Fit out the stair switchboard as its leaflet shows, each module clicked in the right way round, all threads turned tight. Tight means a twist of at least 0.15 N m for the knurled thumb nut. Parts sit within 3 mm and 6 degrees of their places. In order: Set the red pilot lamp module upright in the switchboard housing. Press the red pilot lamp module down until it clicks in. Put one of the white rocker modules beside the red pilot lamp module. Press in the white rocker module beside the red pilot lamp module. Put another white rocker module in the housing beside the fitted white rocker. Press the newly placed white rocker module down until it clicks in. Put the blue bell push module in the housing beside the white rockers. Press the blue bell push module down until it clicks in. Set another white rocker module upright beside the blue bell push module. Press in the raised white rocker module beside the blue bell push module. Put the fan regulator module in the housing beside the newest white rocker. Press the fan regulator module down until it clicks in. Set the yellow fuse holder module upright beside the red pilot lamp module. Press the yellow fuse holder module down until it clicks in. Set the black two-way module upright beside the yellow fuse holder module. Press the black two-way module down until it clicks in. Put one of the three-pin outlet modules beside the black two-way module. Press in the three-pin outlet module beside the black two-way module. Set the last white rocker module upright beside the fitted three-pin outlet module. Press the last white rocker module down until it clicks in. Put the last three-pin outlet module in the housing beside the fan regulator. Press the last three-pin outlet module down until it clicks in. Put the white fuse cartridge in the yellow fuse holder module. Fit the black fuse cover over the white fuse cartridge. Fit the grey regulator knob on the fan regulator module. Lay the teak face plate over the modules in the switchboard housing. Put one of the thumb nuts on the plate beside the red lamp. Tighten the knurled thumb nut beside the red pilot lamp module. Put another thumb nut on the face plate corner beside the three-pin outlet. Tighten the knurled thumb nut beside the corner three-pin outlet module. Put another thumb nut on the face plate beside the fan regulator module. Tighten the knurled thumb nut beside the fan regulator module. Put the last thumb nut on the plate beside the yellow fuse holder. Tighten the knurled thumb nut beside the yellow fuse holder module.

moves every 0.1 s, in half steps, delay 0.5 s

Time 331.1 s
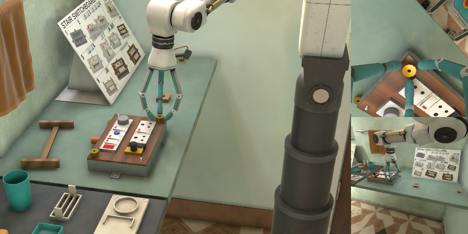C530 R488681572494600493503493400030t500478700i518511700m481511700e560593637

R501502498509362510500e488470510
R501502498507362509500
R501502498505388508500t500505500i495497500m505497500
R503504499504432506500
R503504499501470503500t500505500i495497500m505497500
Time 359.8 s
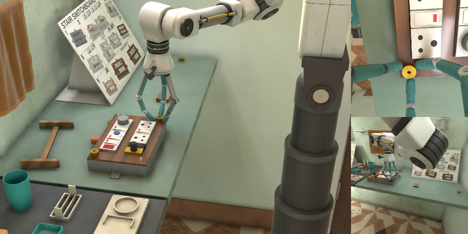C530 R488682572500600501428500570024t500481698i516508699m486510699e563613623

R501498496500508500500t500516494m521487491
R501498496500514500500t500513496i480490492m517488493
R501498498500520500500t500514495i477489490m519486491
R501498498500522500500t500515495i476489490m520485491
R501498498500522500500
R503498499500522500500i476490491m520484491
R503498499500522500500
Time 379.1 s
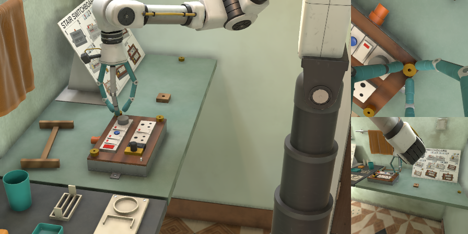C530 R458680579503600491493509599023t500482699i516508699m484510699e544616611

R501500498498374512500
R501504496498376512500
R501504496498376512500
R501504496496382511500t500503500i498499500m502499500
R501504496497416507500t500505500i496498500m504498500
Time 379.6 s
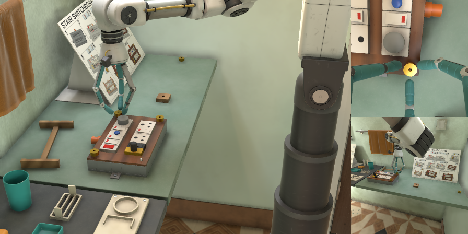C530 R458680579503600490416507553029t500479700i518510699m482511699e542608618

R501506496t500505500
Rt500504500i496498500m504498500
Rt500503499i497498499m503498499
Rt500509497i489494496m511494496
R501498496500500500500t500515494i482490492m518490492
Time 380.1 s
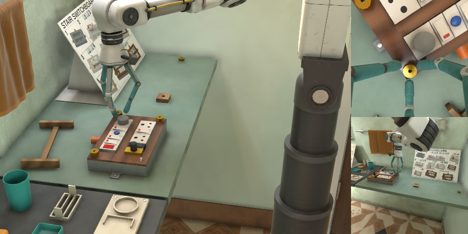C530 R458681579503600491407499464028t500480700i518510699m482510699e540603622

R501498496t500516494i480489492m520488492
hold
hold
hold
hold
R500496496
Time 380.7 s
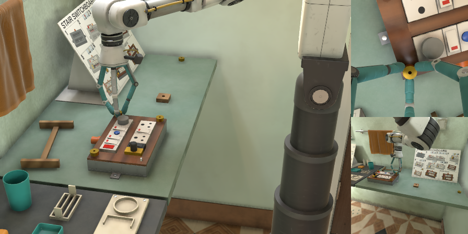C530 R458682579503600490415497448018t500485699i514508699m486508699e540602622

hold
hold
R501496496501548496500e501504498
R501496496503596493500
R501496496504632489500
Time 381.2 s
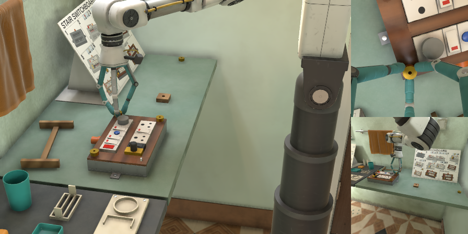C530 R458682579503600490415497447017t500486699i513508699m486508699e540602622

R501496496503642486500
R501498496503646486500
R501498498503646486500
R501496498505646487500e510532474
R501496498505646487500
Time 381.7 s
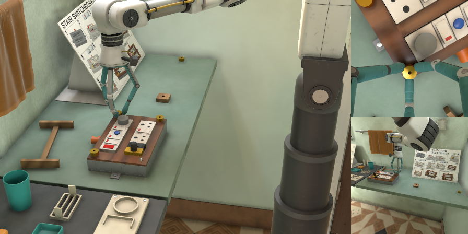C530 R458682579503600491402500478017t500486699i513508699m486508699e540603621

R501496498505646487500
R503498499503646486500
R503498497503646486500e509538460
R503496497503638486500t500511496i487492495m515491494
R503496499504598491500t500504499i495497499m505497499
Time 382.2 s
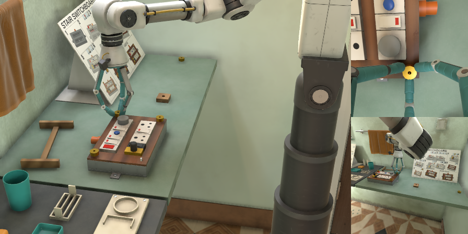C530 R458682578503599490435509576017t500486699i512508698m486508699e542611616

R503492499502544494500t500499500i500501500m499500500
R502490501501470503500t500499500i500501500m498500500
R500486500499410508500t500499500i501501500m498501500
R501488498498374512500t500498500i501501500m498501500
R501490498497360514500t500497500i502501500e490454550
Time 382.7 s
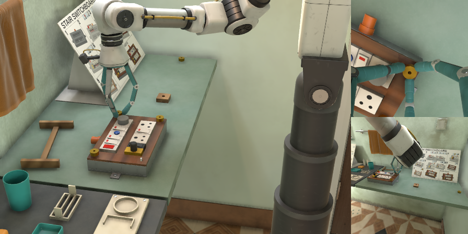C530 R457682578503599490535509593017t500486699i513508699m487508699e544619608

R503494499495358513500t500497500i502501500m498501500
R503494499495356513500t500498500i502501500
R503496499495356513500t500498500i502501500
R501498496495356513500
R501500496497356514500
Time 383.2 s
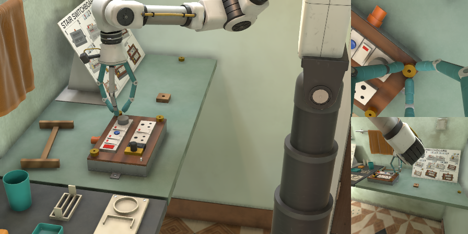C530 R457680579503600491495509599023t500482699i515509699m484509699e544617609

R501502498497356514500
R501504496497356514500
R501506498498364512500t500502500i499499500m502499500
R501506496497404507500t500504500i497498500m504498500
R501506496499450504500
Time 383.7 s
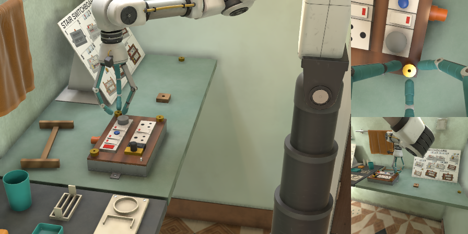C530 R457680579503600490410506543029t500479699i518511699m482510699e542608618

Rt500504500i497498500m504498500
Rt500499500i497498500
Rt500502499m503498499
Rt500506498i493496498m508495497
Rt500512496i488493495m513492494
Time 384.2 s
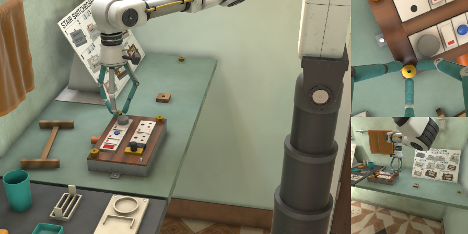C530 R457681579503600491410498457025t500481699i517510699m484509699e540603621

R503498497i487493495m514492495
R503498497501526498500i489493495m513492495e502498501
R503498497502572494500
R501498496504612491500m512491495
R501498496503634486500m511489495
R501496496503642486500t500511497i487493495m513487494
R503496497503644486500t500513496i485492494m515486493
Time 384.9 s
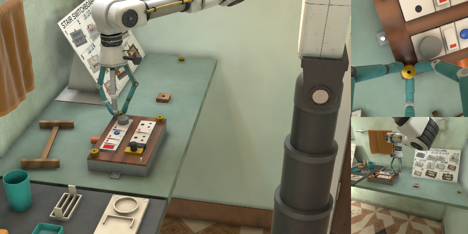C530 R457682579503600491413498451018t500483698i512508699m488508699e540602621

R503496497505644487500t500515495i483491493m517485492e510532478
R503498497505644487500
R502498494505644487500m517484492
R502496494503644486500
R502496494503644486500
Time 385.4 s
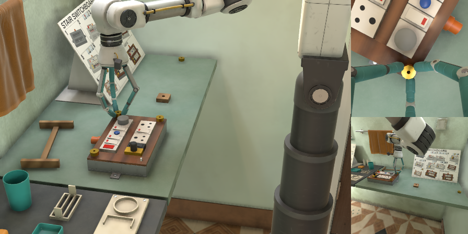C530 R457682579503599490406506534017t500484698i512507698m488509699e541607618

R502496494503644486500e509538459
R502496494504618491500t500507498i492495497m508491496
R501494496502572494500t500499500i500500501m501500500
R501490496502506501500i501500500m499500500
R499486497500438506500t500498500i501501500m498500500
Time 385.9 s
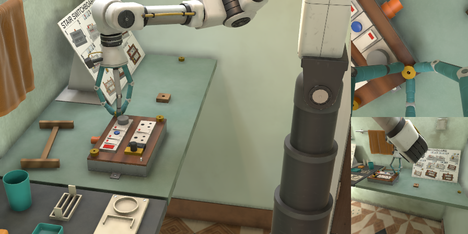C530 R457682579503599490486510598017t500484698i512507698m488509699e543615612

R499486497498390510500t500498500i501501499m498500499
R501488498496366511500
R503492499496360511500t500500499e490454548
R503494499495358513500t500499500i502501500m498501500
R503496499495358513500t500499501i503501501m497501501
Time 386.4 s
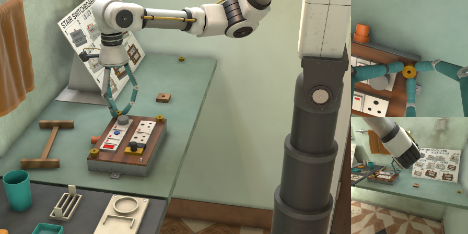C530 R458681579503600491541508591021t500483698i514508699m487510699e545620606

R501498498495358513500t500498501i503501501m497500501
R501498498497358514500t500499501i502501501
R501502498497358514500
R504504500497358514500
R503504499495358513500
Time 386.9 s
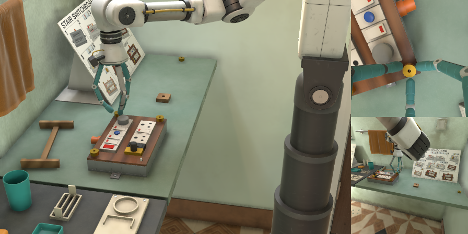C530 R457680579503600491446509583025t500481698i516509698m484511699e542612614

R503504497496384509500t500505500i497498500m504497500
R503504497498430506500
R504506495t500505500i497498500m504498500
Rt500503500i497498500m503499500
R501500496500498500500t500503499m504498499
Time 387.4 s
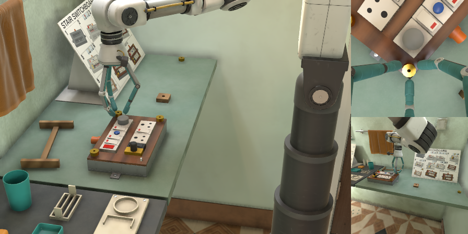C530 R457681579502600491400502493029t500479699i518510699m482511699e541605620

Rt500507497i492496497m510494496
Rt500510496i487493495m515491494
Rt500511496i487493495
R501498496500508500500
R501498496501546496500e503504499
